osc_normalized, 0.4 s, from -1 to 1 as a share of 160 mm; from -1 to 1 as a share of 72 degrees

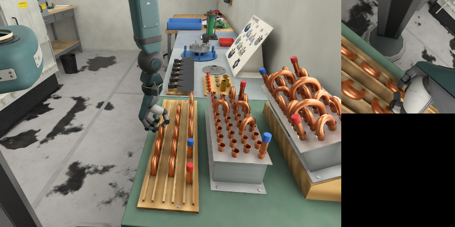R 447 -33 25, 48 -37 -80, -63 49 -60, 1, tips 18 35 105, 19 58 107, 6 44 67. Base. Camera 194 -584 468, 39 75 -53, 89 -46 -1

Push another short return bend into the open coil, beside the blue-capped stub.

[0.159, -0.212, 0.443, 0.000, 0.000, 0.000, 1.00, 0.000, 0.000, 0.000, 0.000, 0.000, 0.000, 0.000, 0.000, -0.014, 0.000, 0.000, 0.000]
